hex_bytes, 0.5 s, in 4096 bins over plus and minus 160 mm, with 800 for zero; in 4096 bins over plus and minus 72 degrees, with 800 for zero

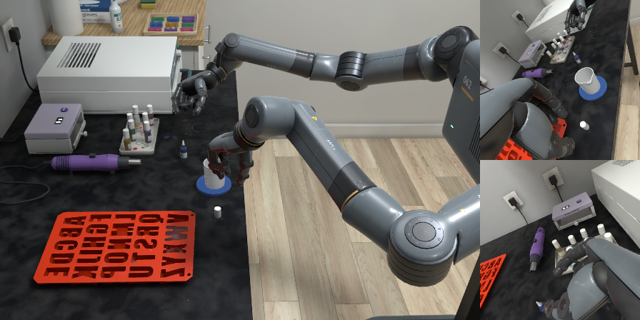R -135 697 1257, -9 51 -86, -96 19 22, 23, tips 17 19 124, 26 73 125, 6 44 75, -13 40 67. L -6 659 904, 1 100 0, 74 -1 -67, 30, tips 17 -24 124, 26 -70 125, 6 -70 125, -13 -40 67. Camera 808, 1 57 82, 100 -2 0

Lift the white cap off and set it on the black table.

7F97FF80F800800800C3A800800800800800800800800800800800800800800800800800800AFF800800800800800800800800800800800800
